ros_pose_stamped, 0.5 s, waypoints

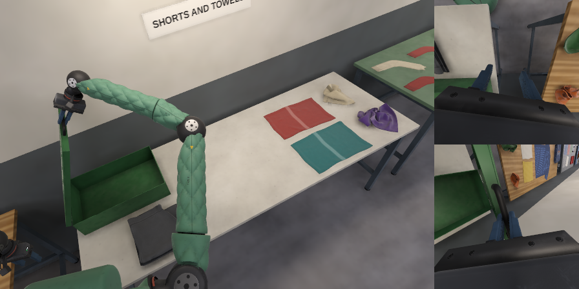R 864 -19 629, 0 70 -71, 1 71 70, 12. L 514 331 281, 0 0 -100, 26 96 0, 58. Base. Camera -198 -326 1317, 63 -22 -75, -45 -89 -11
right_pose: {position: {x: 0.8637, y: -0.0193, z: 0.6287}, orientation: {x: 0.003, y: 0.925, z: 0.380, w: 0.000}}
right_gripper: {position: 0.0119}
left_pose: {position: {x: 0.5144, y: 0.3311, z: 0.2807}, orientation: {x: -0.133, y: -0.991, z: -0.001, w: 0.002}}
left_gripper: {position: 0.0582}
base: {forward: 0.0000, left: 0.0000, turn_left: 0.000}

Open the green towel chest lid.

right_pose: {position: {x: 0.8633, y: 0.0695, z: 0.6589}, orientation: {x: 0.000, y: 0.924, z: 0.382, w: -0.001}}
right_gripper: {position: 0.0089}
left_pose: {position: {x: 0.5143, y: 0.3314, z: 0.2804}, orientation: {x: -0.133, y: -0.991, z: -0.001, w: 0.002}}
